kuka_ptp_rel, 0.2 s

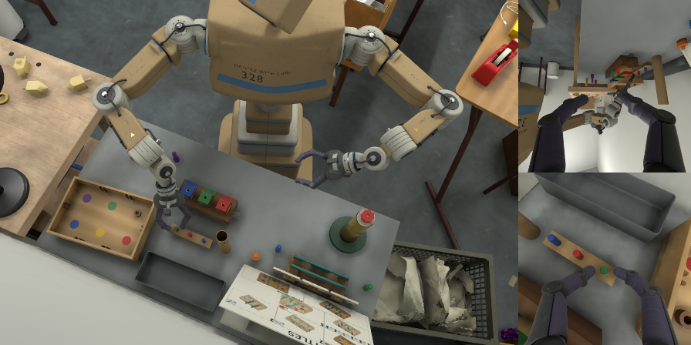R joints 82 45 -80 93 -63 -27 -152, 560 -289 844, 55 9 -83, 17 -99 0, 26, tips 0 -22 146, 0 21 146. L joints 85 52 -75 109 -47 27 -21, 394 99 981, -1 -86 -52, 100 -1 0, 48, tips 0 32 146, 0 -32 146. Torso joints 421. Base. Camera 845 -23 2100, -36 0 -93, -5 100 2

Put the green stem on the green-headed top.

R: PTP_REL {A1 -0.07, A2 -0.05, A3 -0.05, A4 -0.04, A5 0.12, A6 -0.06, A7 -0.05}
R: GRIP(26.3)
L: GRIP(48.2)
